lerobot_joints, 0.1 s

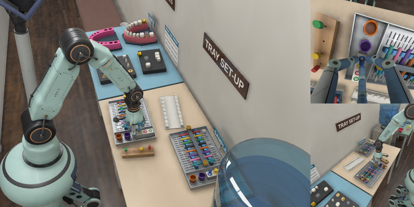R joints -17 21 124 -3 29 -59, 359 117 48, -2 1 -100, 20 98 0, 21, tips 0 -18 146, 16 9 147, -16 9 147. Torso joints 272. Base. Camera 319 -925 1168, 10 73 -67, 99 -15 -2
{"j1.pos": -16.6, "j2.pos": 21.0, "j3.pos": 123.5, "j4.pos": -2.9, "j5.pos": 29.0, "j6.pos": -59.3, "grip.pos": 15, "thumb_x.pos": 0.0, "thumb_y.pos": -18.1, "thumb_z.pos": 146.2, "index_x.pos": 16.2, "index_y.pos": 9.4, "index_z.pos": 146.9, "middle_x.pos": -16.0, "middle_y.pos": 9.3, "middle_z.pos": 146.7, "t1.pos": 272.4, "forward.pos": 0.0, "left.pos": 0.0, "turn_left.pos": 0.0}

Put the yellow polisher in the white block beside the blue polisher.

{"j1.pos": -16.6, "j2.pos": 20.3, "j3.pos": 123.5, "j4.pos": -2.9, "j5.pos": 29.7, "j6.pos": -59.3, "grip.pos": 15, "thumb_x.pos": 0.0, "thumb_y.pos": -18.2, "thumb_z.pos": 146.2, "index_x.pos": 16.1, "index_y.pos": 9.5, "index_z.pos": 147.0, "middle_x.pos": -16.1, "middle_y.pos": 8.8, "middle_z.pos": 146.7, "t1.pos": 272.5, "forward.pos": -0.1, "left.pos": -0.1, "turn_left.pos": 0.0}
